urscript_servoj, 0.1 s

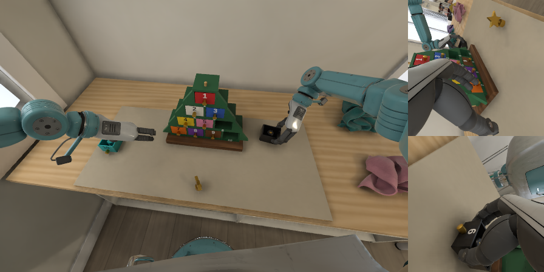R joints 87 40 -108 44 134 -93 -165, 502 -339 801, 14 30 -94, -91 42 0, 52, tips 15 15 124, 21 82 125, 4 82 125. L joints 100 61 -111 117 92 -26 -57, 483 172 890, 48 -7 -87, 11 99 -1, 77, tips 15 -1 125, 21 -92 126, 4 -92 126. Torso joints 266. Base. Camera 157 -8 1311, 59 -7 -81, -12 -99 0
servoj([1.5106, 0.6973, -1.8814, 0.7640, 2.3310, -1.6228, -2.8852]) # right
rq_move(117) # right
set_thumb([0.015, 0.015, 0.124]) # right
set_index([0.021, 0.082, 0.125]) # right
set_middle([0.004, 0.082, 0.125]) # right
servoj([1.7505, 1.0676, -1.9401, 2.0383, 1.6127, -0.4529, -1.0000]) # left
rq_move(51) # left
set_thumb([0.015, -0.001, 0.125]) # left
set_index([0.021, -0.092, 0.126]) # left
set_middle([0.004, -0.092, 0.126]) # left
set_torso([0.266])
set_base([0.000, 0.000, 0.0000])

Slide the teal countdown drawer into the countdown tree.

servoj([1.5371, 0.7531, -1.8694, 0.8672, 2.3321, -1.5967, -2.8325]) # right
rq_move(155) # right
set_thumb([0.017, 0.040, 0.119]) # right
set_index([0.021, 0.063, 0.123]) # right
set_middle([0.004, 0.072, 0.123]) # right
servoj([1.6384, 1.1481, -1.8276, 1.8658, 1.9998, -0.5809, -1.5345]) # left
set_thumb([0.015, -0.002, 0.125]) # left
set_index([0.021, -0.093, 0.126]) # left
set_base([0.000, 0.000, -0.0001])
